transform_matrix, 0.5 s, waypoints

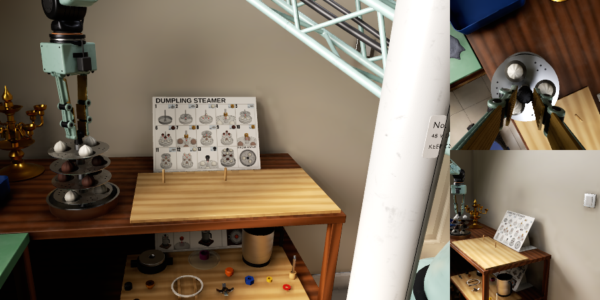R 812 648 247, 0 0 -100, 83 -56 0, 32. Camera -272 401 546, 93 -16 -32, -16 -99 3
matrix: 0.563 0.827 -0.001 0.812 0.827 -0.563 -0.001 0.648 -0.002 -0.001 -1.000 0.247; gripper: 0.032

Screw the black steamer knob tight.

matrix: 0.622 0.783 -0.002 0.812 0.783 -0.622 -0.001 0.648 -0.001 -0.001 -1.000 0.246; gripper: 0.048
